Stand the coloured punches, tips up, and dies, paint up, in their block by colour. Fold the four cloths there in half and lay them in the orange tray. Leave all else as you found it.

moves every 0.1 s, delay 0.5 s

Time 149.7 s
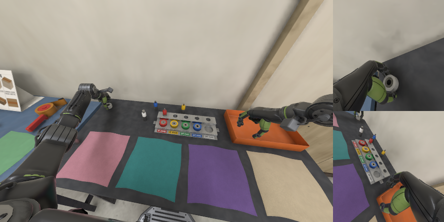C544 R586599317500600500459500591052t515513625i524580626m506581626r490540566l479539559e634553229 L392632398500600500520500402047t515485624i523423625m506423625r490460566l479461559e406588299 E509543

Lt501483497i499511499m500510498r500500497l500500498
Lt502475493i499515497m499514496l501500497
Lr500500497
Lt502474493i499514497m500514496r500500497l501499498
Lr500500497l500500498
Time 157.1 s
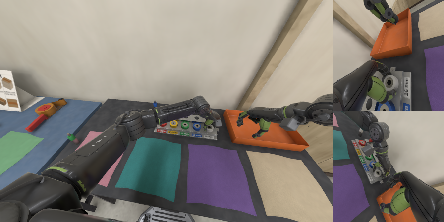C544 R586599317500600500459500591052t515513625i524580626m506581626r490540566l479539559e633553230 L559631348500600500411500455040t516481624i524426625m507426625r490457556l478458551e467583310 E509543

Lr500501504l501502506
Lt499499500m499494500l500500503
Lr500502503l500500503
L499500500m499495501r500502504l500500502
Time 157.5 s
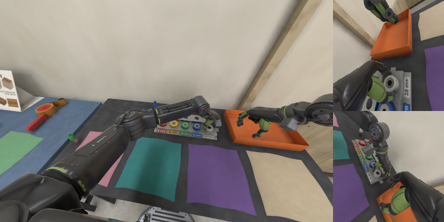C544 R586599317500600500459500591052t515513625i524580626m506581626r490540566l479539559e633553230 L559631348500600500411500455048t516485625i523421625m507423625r490457556l478458551e467583310 E509543

Lm499495501
Lm499494501r500500502
L499498500t500501500i500499500l501500501
L499489500m499493501r500499501e501490503
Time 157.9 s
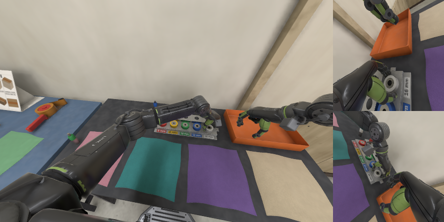C544 R586599317500600500459500591052t515513625i524580626m506581626r490540566l479539559e633553230 L559631348500600500411500455051t515487625i523420625m507421624r490459561l478460556e467583310 E509543

L498478500m499494501e500481507
L493469500500499500500m499497501l500501501e495483507
L486464499500497500500m500503500
L473468500500493500500m501505500
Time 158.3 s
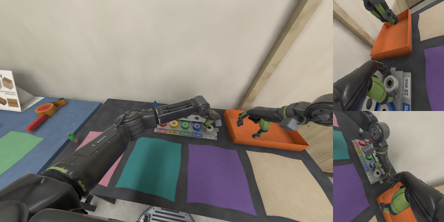C544 R586599318500600500459500591052t515513625i524580626m506581626r490540566l479539559e633553230 L559630348500600500411500455052t515486625i523420625m506418625r490460565l479460558e467583310 E509543

L462476501500490500500m501505499
L457480501500489500500
L456481501500489501500
L455484503499488501500
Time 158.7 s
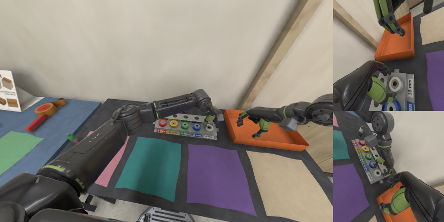C544 R586599317500600500459500591052t515513625i524580626m506581626r490540566l479539559e633553230 L557619348500600500412500453055t515487625i523420625m505414626r490460566l479461559e463577313 E509543

L455487505499488500500e463494500
L454492508500489500500e464495498
L454496510500489501500e466497496
L453499511499489501500e467499494
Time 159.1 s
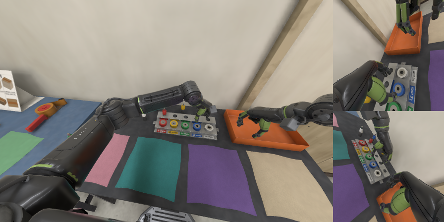C544 R586599317500600500459500591052t515513625i524580626m506581626r490540566l479539559e633553230 L540610348500600501420501440053t515487625i523420625m506419625r490460566l479461560e448574315 E509543

L453499512499489500500e467500492
L454498512500489500500e468499491
L454498511500489500500
L454498511500489501500
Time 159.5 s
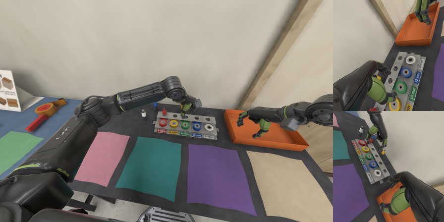C544 R586599317500600500459500591052t515513625i524580626m506581626r490540566l479539559e633553230 L521606352500600501432501427053t515487625i523420625m506419625r490460566l479461560e432572314 E509543

L454498511500489501500
L454498512500489500500
L454499512500489500500
L455500513500490500500e476496486
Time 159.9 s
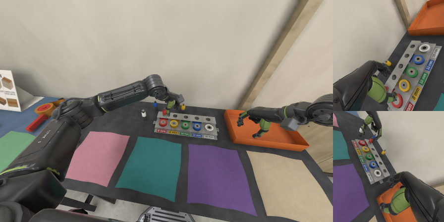C544 R586599317500600500459500591052t515513625i524580626m506581626r490540566l479539559e633553229 L501606357501600500445500417053t515487625i523420625m506419625r490460566l479461560e417572310 E509543

L456501514500491500500e479494487
L460505516500493500500
L466510515500495500500
L478514510500497500500
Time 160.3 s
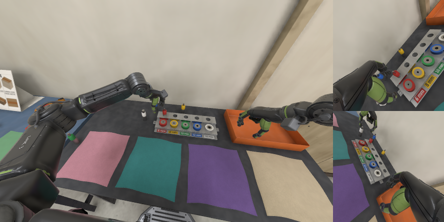C544 R586598317500600500459500591052t515513625i524580626m506581626r490540566l479539559e633553230 L479605362500600500461500408053t515487625i523420625m506419625r490460566l479461560e405572304 E509543

L490515504
L497509500
L500502499
hold
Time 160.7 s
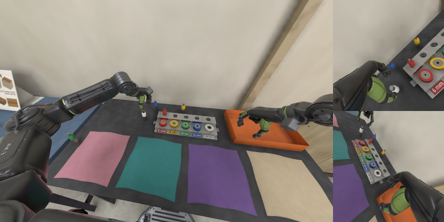C544 R586599317500600500459500591052t515513625i524580626m506581626r490540566l479539559e634553230 L465608368500600500470500405053t515487625i523420625m506419625r490460566l479461560e398571299 E509543

hold
L500502497
L500506496
L500509496
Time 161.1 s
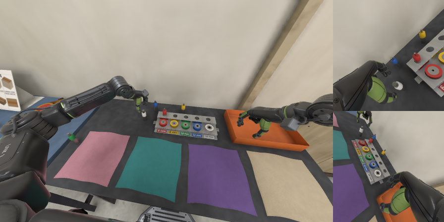C544 R586599317500600500459500591052t515513625i524580626m506581626r490540566l479539559e633553230 L462612370500600500471500404053t515487625i523420625m506419625r490460566l479461560e397572298 E509543

L500511496
L500513497
L500514498
L500514499
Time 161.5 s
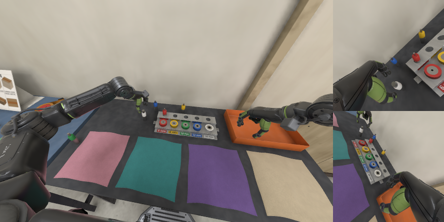C544 R586599317500600500459500591052t515513625i524580626m506581626r490540566l479539559e633553230 L462614369500600500471500404053t515487625i523420625m506419625r490460566l479461560e396573298 E509543

L500514499
L500511500
L499506500
L499502499
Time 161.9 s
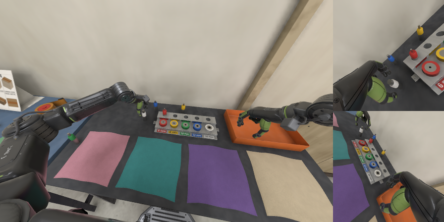C544 R586599317500600500459500591052t515513625i524580626m506581626r490540566l479539559e633553230 L463619368500600500471500404053t515487625i523420625m506419625r490460566l479461560e396576297 E509543

hold
L500499499
hold
Lt500495500i500505500m500505500
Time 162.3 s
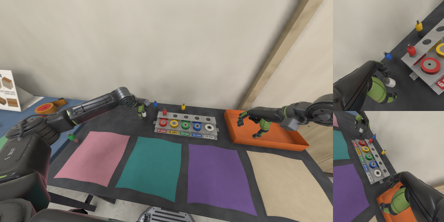C544 R586599317500600500459500591052t515513625i524580626m506581626r490540566l479539559e633553230 L463624368500600500471500404053t515487625i523420625m506419625r490460566l479461560e397578296 E509543

L499499499
Li500505500
Lt500496500i500505500m500505500
Lt500496500i500505500
Lt500496500i500505500m500505500
Lt500495500i500505500m500505500
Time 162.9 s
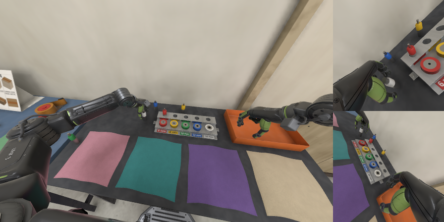C544 R586599317500600500459500591052t515513625i524580626m506581626r490540566l479539559e633553230 L463625368500600500471500404048t515485625i523422625m506422625r490460566l479461560e397578296 E509543

Lt500495500i500505500
Lt500495500i500505500m500505500
Lt500495500i500505500m500505500
Lt500495500i500505500m500502500
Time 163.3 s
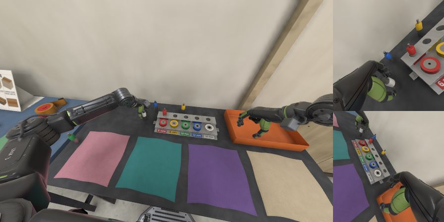C544 R586599317500600500459500591052t515513625i524580626m506581626r490540566l479539559e633553230 L463625368500600500471500404036t515480625i523429625m506428625r490460566l479461560e397578296 E509543

Lt500495500i500505500m500498500
Lt500495500i500503500
Lt500496499i500502499m500502499
Lt501492497i499504498m500506498r500500498l500500498
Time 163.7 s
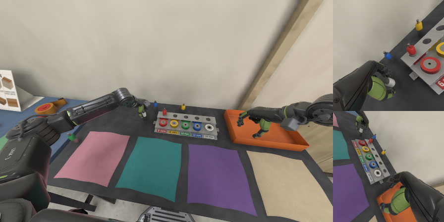C544 R586599317500600500459500591052t515513625i524580626m506581626r490540566l479539559e633553230 L463625368500600500471500404025t515474625i524435625m506433625r490460566l479461560e397578296 E509543

Lt501492497i499505498m500507498r500500497l501500497
Lt501490497i499506499
Lt501488496i499506498m500507498r500500497l501499497
Lt501487496i499507498r500500497
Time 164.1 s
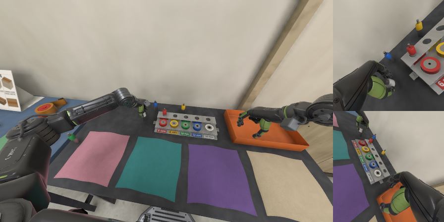C544 R586599317500600500459500591052t515513625i524580626m506581626r490540566l479539559e633553230 L463625368500600500471500404020t515470625i524437626m506432625r490460566l479461560e397578296 E509543

Ll501500498
Lt501487496m499507498r500500497l500500498
Ll500500498
hold
L499493499r500499498l500499498
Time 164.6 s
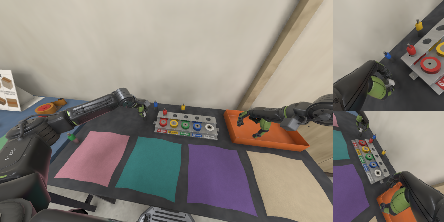C544 R586599317500600500459500591052t515513625i524580626m506581626r490540566l479539559e633553230 L463625368500600500471500404017t515469624i524439625m506434625r490460562l479460556e397578296 E509543

L499483499
L503471498t501486496m500508497
L507464494500501500500t502484495i499507498m500509497r499499499l500499499
L516465489500504500500t502482494i498508497m500510496e505486508
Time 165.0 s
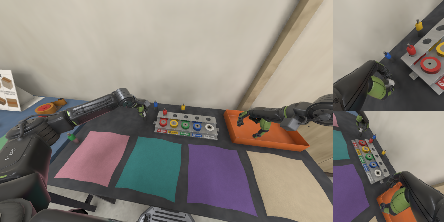C544 R586599317500600500459500591052t515513625i524580626m506581626r490540566l479539559e633553229 L463625368500600500471500404017t515469624i524439625m506434625r490460559l479460553e397578296 E509543

L526472483500506501500t502481494i498509497m500511496r499499499e509489510
L533478478500507501500r500499499e512493511
L535480478500508500500r500498499e515495512
L537484481500508500500e519496514
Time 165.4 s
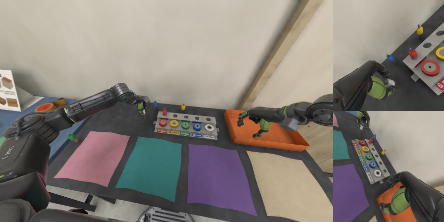C544 R586599317500600500459500591052t515513625i524580626m506581626r490540566l479539559e634553229 L464615367500600500470500405016t515468624i524439625m506434625r490459557l479459552e397574297 E509543

L539488485500508500500e524496516
L542492490500508500500
L544495495500508501500
L545498497501508501500
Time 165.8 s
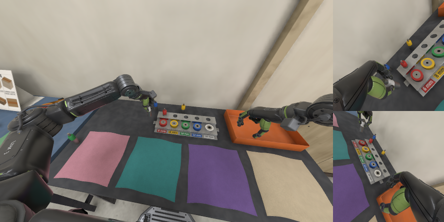C544 R586599317500600500459500591052t515513625i524580626m506581626r490540566l479539559e633553229 L477605359500600500461500408016t515468624i523440625m505434625r490458556l478458551e401571302 E509543

L545498498501508501500
L544498497501508501500
L544498497501508500500t501482494
L544498497501508500500
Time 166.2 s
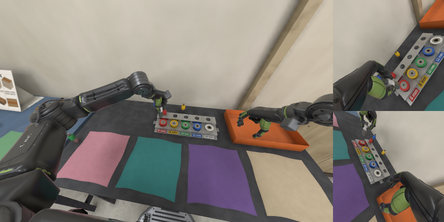C544 R586599317500600500459500591052t515513625i524580626m506581626r490540566l479539559e633553230 L495602355499600500450499413016t515468624i523440625m505434625r490457556l478458551e414570309 E509543

L544498498501508501500e542493507
L545498498501508501500
L545497497501508500500
L544498497500508500500
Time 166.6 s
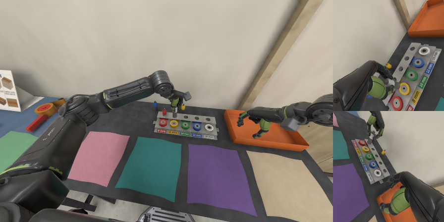C544 R586599317500600500459500591052t515513625i524580626m506581626r490540566l479539559e633553229 L515603355497600501440499420016t515468624i523440625m505434625r490457556l478458551e430570314 E509543

L543499499501507501500
L542501504501506500500e546493494
L541505509t500483494m500512495e547486492
L536510513e544484489
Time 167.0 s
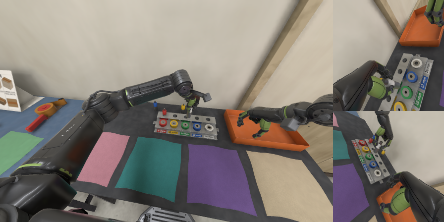C544 R586599317500600500459500591052t515513625i524580626m506581626r490540566l479539559e633553229 L535603355495600502431498428016t515468624i523440625m505434625r490457556l478458551e448568316 E509543

L530515514e544493486
L519518510e533503487
Re500502501 L508519504e517509492
L500514501
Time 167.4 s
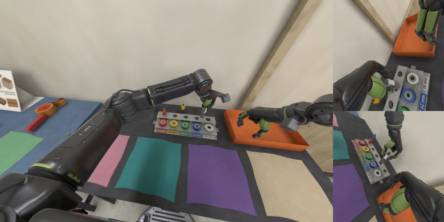C544 R586599317500600500459500591052t515513625i524580626m506581626r490540566l479539559e633553230 L553604357495600502425497434016t515468624i523440625m505434625r490457556l478458551e467564314 E509543

L497507499500500500500
hold
hold
hold
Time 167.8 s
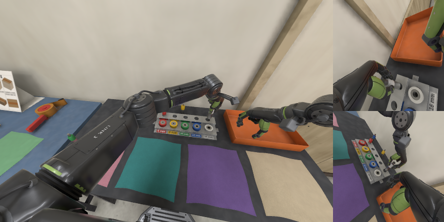C544 R586599317500600500459500591052t515513625i524580626m506581626r490540566l479539559e632553230 L563613362495600503425498434016t515468624i523440625m505434625r490457556l478458551e479565309 E509543

L498498499
hold
L497498499501500499500
L496498499
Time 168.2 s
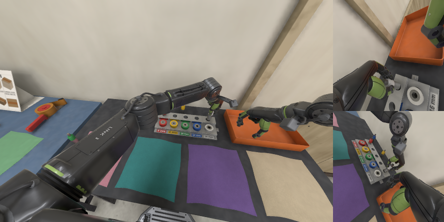C544 R586599317500600500459500591052t515513625i524580626m506581626r490540566l479539559e633553230 L563614362495600503425498434016t515468624i523440625m505434625r490457556l478458551e480565309 E509543

L495498499501500498500
L496498499501500498500
L497498499
hold
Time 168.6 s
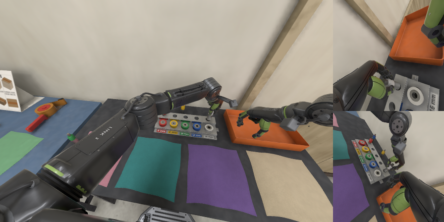C544 R586599317500600500459500591052t515513625i524580626m506581626r490540566l479539559e633553230 L563614362495600503425499434016t515468624i523440625m505434625r490457556l478458551e479565309 E509543

hold
hold
hold
L498497499t501483494i499508497m500513494
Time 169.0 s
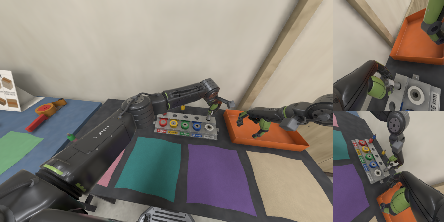C544 R586599317500600500459500591052t515513625i524580626m506581626r490540566l479539559e633553230 L562614362497600504425501434016t515468624i523440625m505434625r490457556l478458551e476566310 E509543

L497497499
hold
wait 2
L499498498
L500499498
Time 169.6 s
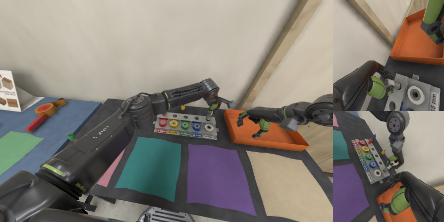C544 R586599317500600500459500591052t515513625i524580626m506581626r490540566l479539559e633553230 L561614362497600504425501434016t515468624i524440624m505435625r490457556l478458551e476566310 E509543

L500501498
L499503499
L498505499
L498505499
hold
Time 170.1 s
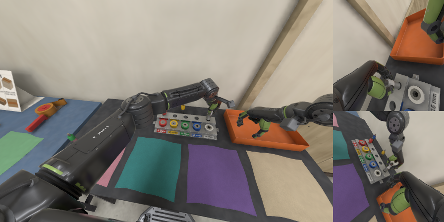C544 R586599317500600500459500591052t515513625i524580626m506581626r490540566l479539559e633553230 L562614362497600504425501434016t515468624i524441624m505435625r490457556l478458551e476566310 E509543

hold
hold
L499501498
L499504498
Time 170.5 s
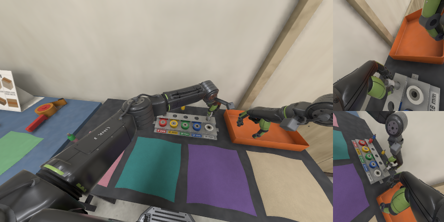C544 R586599317500600500459500591052t515513625i524580626m506581626r490540566l479539559e633553230 L562617362497600504425501434016t515468624i524441624m505435625r490457556l478458551e476568310 E509543

L499506499
L498506499
L498507498
L498506499
L499502499
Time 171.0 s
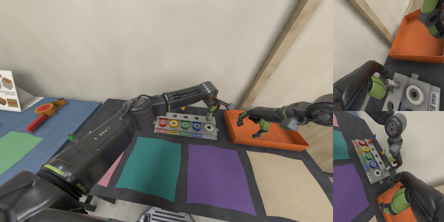C544 R586599317500600500459500591052t515513625i524580626m506581626r490540566l479539559e633553230 L562618362497600504425501434016t515468624i524441624m505435625r490457556l478458551e477569310 E509543

hold
hold
hold
L498499499t501491497i499503499m500507497
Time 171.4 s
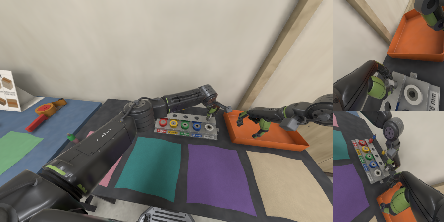C544 R586599317500600500459500591052t515513625i524580626m506581626r490540566l479539559e633553230 L562622362497600504425501434016t515468624i524441624m505435625r490457556l478458551e477571309 E509543

Lt501500500i500501500m500501500
Lt500502500i500498500m500498500
Lt500504500i500496500m500496500
Lt500511500i501487500m500489500r500501502l500501501
Lt500511500i500484500m500489500r500500504l501503503
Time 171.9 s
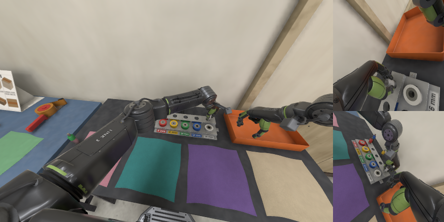C544 R586599317500600500459500591052t515513625i524580626m506581626r490540566l479539559e633553230 L562623362497600504425501434016t515468624i524441624m505435625r490457556l478458551e477571309 E509543

Lt500508500m501495500r500501504l500502505
Li499496501r500503504l500501503
Lr500503504l500500502
Lr500500503l501500502
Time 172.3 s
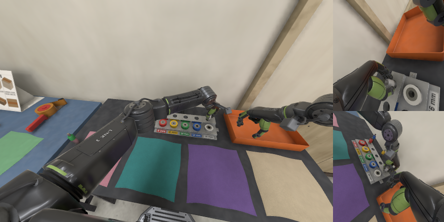C544 R586599317500600500459500591052t515513625i524580626m506581626r490540566l479539559e633553230 L562623362497600504425501434032t515476624i524432625m505427625r490457557l478459551e477571309 E509543

Lr500499504
Lr500500502
Lr500500502l500500502
Lr500501501
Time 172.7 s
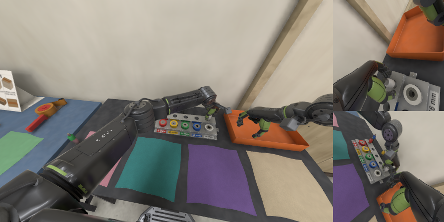C544 R586599317500600500459500591052t515513625i524580626m506581626r490540566l479539559e633553230 L562623362497600504425501434042t515482624i524425626m506425625r490460562l478461556e477571309 E509543

Ll500500502
L499492499t500505500i500495500m500495500
L499482499
L497471499
L495463500
L487465503500498500500
